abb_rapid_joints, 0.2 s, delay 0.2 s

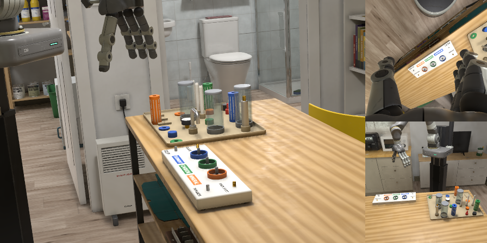R joints -3 18 -16 115 -8 56 -121, 523 -89 326, 0 0 -100, 0 100 0, 152, tips 0 -92 176, 30 90 178, 0 90 178, -30 90 178. Torso joints 893. Base. Camera 1326 -1362 534, -44 86 -25, 90 44 -7
MoveAbsJ [-2.7,17.9,-15.6,114.8,-8.3,56.1,-121.4], vmax, fine, tool0;
g_MoveTo 152.3;
Set_thumb [0.0,-92.4,176.0];
Set_index [30.3,90.1,178.2];
Set_middle [0.0,90.1,178.2];
Set_ring [-30.3,90.1,178.2];
Set_torso [893.3];
Set_base [0.0,0.0,0.0];

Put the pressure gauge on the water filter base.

MoveAbsJ [-3.0,17.8,-15.6,114.9,-8.6,56.1,-121.1], vmax, fine, tool0;
Set_thumb [0.0,-92.3,176.1];
Set_base [30.4,2.7,10.4];
